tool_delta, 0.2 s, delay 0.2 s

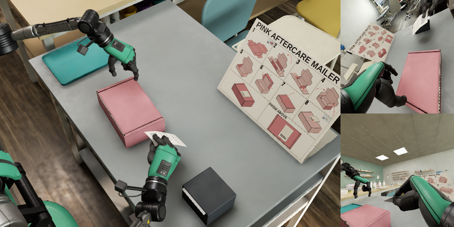R -46 904 640, -21 34 92, 58 -71 40, 0, tips 13 40 124, 17 49 125, 6 45 62, -10 43 56, -22 41 51. L -158 927 920, 1 100 0, -96 1 27, 42, tips 15 -8 124, 15 -86 126, 6 -44 74, -10 -41 65, -21 -39 59. Base. Camera 1895, 0 78 63, 100 0 0

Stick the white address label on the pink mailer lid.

R554505605499498501500t506514495i502488495m500499500r500500500l501500501 L507497500500500499501t500500500i500500500m500500500r500500500l501500500 B500500500
